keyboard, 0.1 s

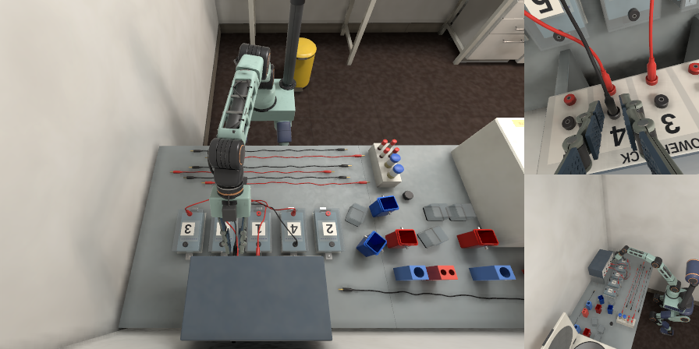R -80 679 110, 0 82 -57, 100 1 1, 24. Base. Camera 889, 0 90 44, 100 0 0

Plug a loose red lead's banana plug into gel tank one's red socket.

> a1 r12 w7
